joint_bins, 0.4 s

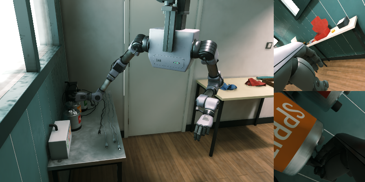R joints -33 44 54 -90 -57 87, 194 -771 183, -5 -100 -2, 99 -5 13, 9, tips 11 35 124, 22 61 127, 5 59 126, -12 43 56, -28 40 50. L joints -46 11 134 5 -32 0, 291 283 201, 32 -1 -95, -94 14 -32, 34, tips 15 -23 124, 23 -72 125, 5 -72 125, -11 -40 66, -27 -38 60. Torso joints 610. Base. Camera 1312 388 878, -83 -41 -38, -45 89 3

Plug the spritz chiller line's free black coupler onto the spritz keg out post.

127 129 131 128 126 128 0 126 119 135 128 135 131 128 135 131 128 128 130 128 128 130 128 128 128 128 128 127 91 128 128 128 128 128 128 128 128 128 128 128 128 128 128 128 128 128 128 128
